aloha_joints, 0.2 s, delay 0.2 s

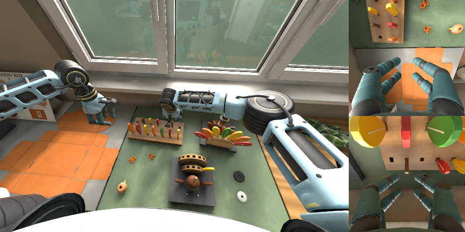R joints 86 0 -105 72 70 -70 -8, 539 57 113, 35 -2 -94, 6 100 0, 29, tips 18 -22 131, 19 22 131, -19 22 131, -19 -22 131. L joints 103 79 -101 117 -87 90 -143, 412 338 221, 0 0 -100, -100 1 0, 24, tips 19 20 131, 19 -20 131, -19 -20 131, -19 20 131. Torso joints 689. Base. Camera 129 9 634, 62 6 -78, 9 -100 0
[1.789, 1.375, -1.759, 2.034, -1.525, 1.570, -2.500, 0.22, 0.019, 0.020, 0.131, 0.019, -0.020, 0.131, -0.019, -0.020, 0.131, -0.019, 0.020, 0.131, 1.502, 0.005, -1.833, 1.256, 1.218, -1.229, -0.145, 0.26, 0.018, -0.022, 0.131, 0.019, 0.022, 0.131, -0.019, 0.022, 0.131, -0.019, -0.022, 0.131, 0.689, 0.000, 0.000, 0.000]

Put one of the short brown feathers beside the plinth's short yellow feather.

[1.789, 1.375, -1.759, 2.034, -1.525, 1.570, -2.500, 0.22, 0.019, 0.021, 0.131, 0.019, -0.021, 0.131, -0.019, -0.020, 0.131, -0.019, 0.019, 0.131, 1.455, -0.007, -1.848, 1.209, 1.200, -1.190, -0.160, 0.15, 0.018, -0.016, 0.131, 0.019, 0.016, 0.131, -0.019, 0.017, 0.131, -0.019, -0.017, 0.131, 0.689, 0.000, 0.000, 0.000]
